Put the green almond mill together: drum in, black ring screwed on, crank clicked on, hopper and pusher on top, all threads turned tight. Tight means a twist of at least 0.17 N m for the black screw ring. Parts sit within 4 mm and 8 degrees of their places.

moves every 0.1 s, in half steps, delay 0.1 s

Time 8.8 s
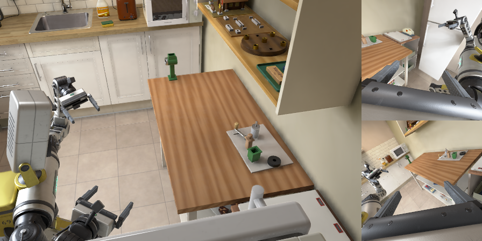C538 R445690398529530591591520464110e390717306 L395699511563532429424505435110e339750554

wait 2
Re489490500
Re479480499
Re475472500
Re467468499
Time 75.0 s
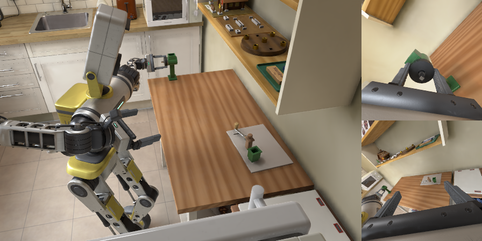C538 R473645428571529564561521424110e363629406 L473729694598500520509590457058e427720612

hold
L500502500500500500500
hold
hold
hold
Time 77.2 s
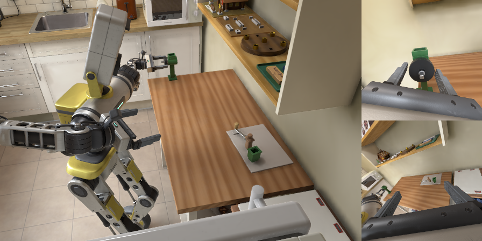C538 R473645428571529564561520424110e363629406 L473729694598500520519515403070e427720612

L500500500399500480500
L500500500399500480500
L500500500399500480500e503500500
L500502500398500481500
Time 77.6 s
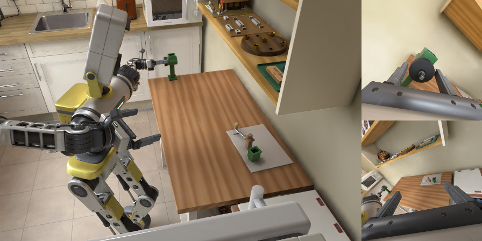C538 R473645428571529564561520424110e363629406 L473729694598500520516442420070e426720612

L500500500398500481500
L500500500398500479500
L500500500398498479500e503504497
L500500500398500481500
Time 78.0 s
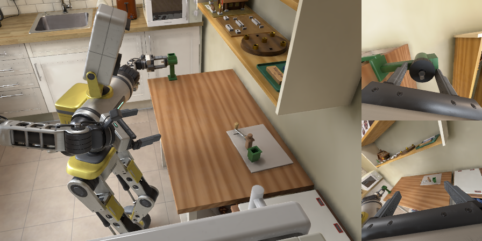C538 R473645428571530564561520424110e363629406 L473729694598500520503401483070e426720612

L500500500399500480500
L500500500399500480500
L500500500399500480500e503502500
L500500500398500481500
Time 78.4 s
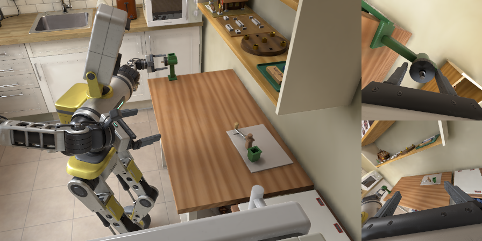C538 R473645428571529564561520424110e363629406 L473729694598500520489417555070e426720612

L500500500397500480500
L497500500398500479500
L500500500399500480500e501500499
L500500500399500480500
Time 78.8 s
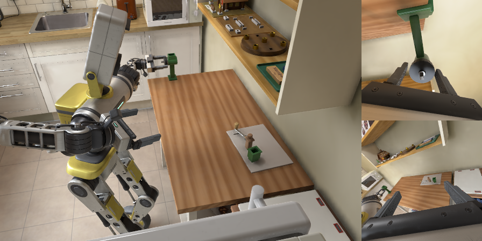C538 R473645428571529564561520424110e363629406 L473729694598500520481481596070e426720612

L500500500408500483500
L500502500426500487500
L500500500453500491500
L500498500479500496500
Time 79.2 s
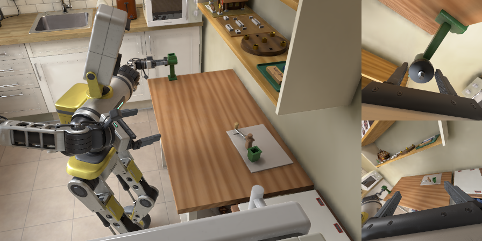C538 R473645428571530564561520424110e363629406 L473729694598501520481536592070e425720612

L500500500
L500500500500500500500
L500500500501500499483
hold
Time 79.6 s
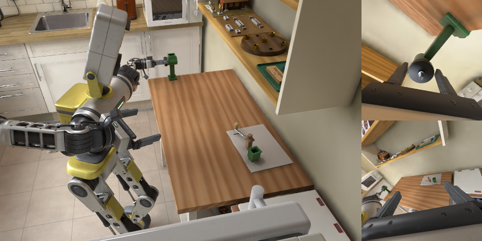C538 R473645428571530564561520424110e363629406 L473729694598500520482538591068e425720612

L501500499500500500500
hold
L500500500510500501500
L500500500530500507495
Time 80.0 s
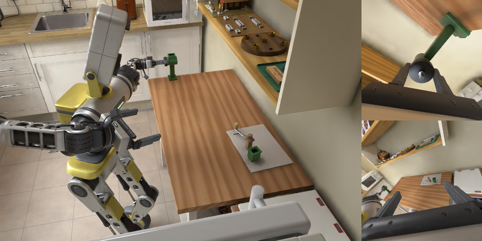C538 R473645428571530564561520424110e363629406 L473729694598500520482535592057e425720612

L500500500554500511500e508500500
L500500500579500516500
L501500499595500520500
L501500499601500520500
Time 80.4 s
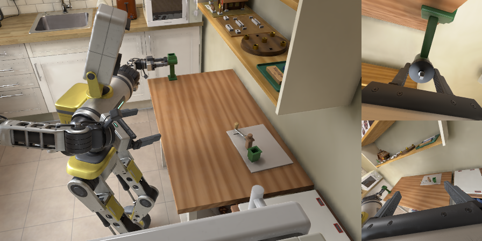C538 R473645429571530564561520424110e363629406 L473729694598501520481481596057e426720612

L501500499601500520500
L501500499601500520500
L501500499603500520500e507502501
L501500499603500520500
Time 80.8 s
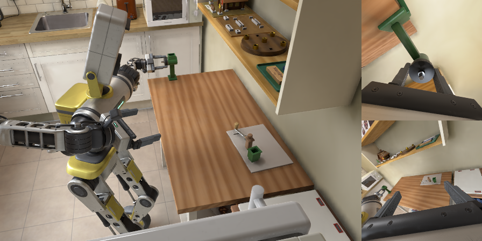C538 R473645429571530564561520424110e363629406 L473729695598501520489418556057e426720612

L503500497601500520500
L503502497601502520500
L501502496601502520500
L501502496602500521500e506504500
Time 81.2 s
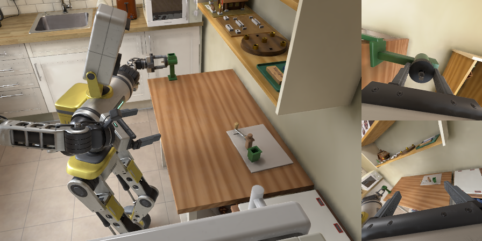C538 R473645428571529564561520424110e363629406 L473729695598501520504401484057e426720612

L501502496602502521500
L503504497601502520500
L503504497601502520500
L503504497602502521500
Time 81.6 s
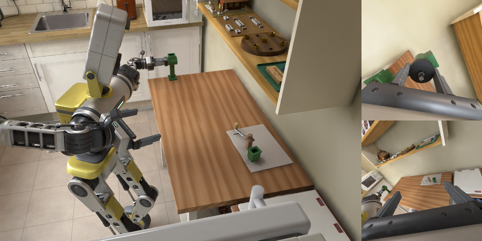C538 R473645428571529564561520424110e363629406 L473729695598500520517442421057e426719612

L503504497602500521500e504506501
L501504499601502520500
L501506499601502520500
L501506499602500521500
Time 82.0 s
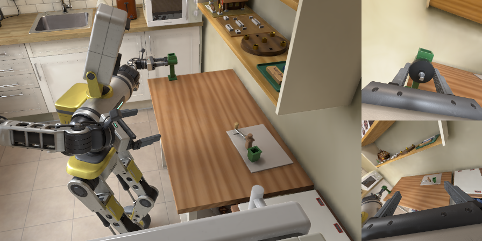C538 R473645428571529564561521424110e363629406 L473729694598500520520515403058e427720612

L501504499604500523500e506504500
L501498499608500524500
L501496496598502520504
L503496494579502516500
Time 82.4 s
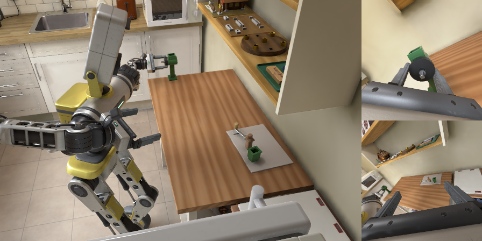C538 R473645429571530564561520424110e363629406 L473730695598501521513576436059e427719612

L503498494557502511500
L501500496528502505500
hold
hold
